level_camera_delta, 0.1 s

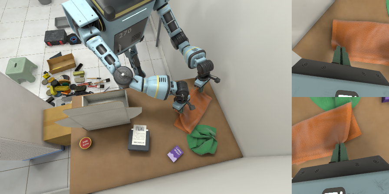R 262 836 301, 22 95 -23, -69 -2 -72, 3. L 419 841 457, 23 95 -22, -72 1 -69, 4. Base. Camera 901, 4 90 43, 100 -4 0

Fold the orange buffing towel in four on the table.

R514468478492497491497 L500468489492497492501 B500500500
